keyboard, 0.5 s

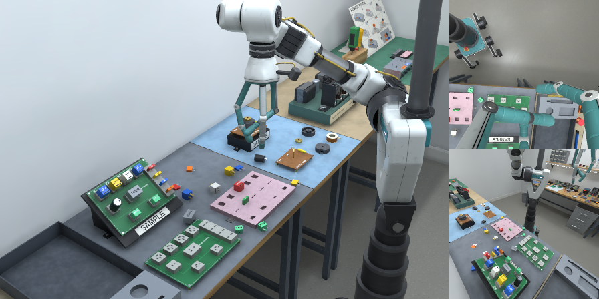R 76 628 1082, -1 99 -17, -87 -9 -49, 53, tips 0 41 169, 25 14 199, -25 14 199. Base. Camera 1118, -1 52 86, 100 2 0

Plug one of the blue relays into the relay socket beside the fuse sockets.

> a158 f107 w188 k3 e58 l10
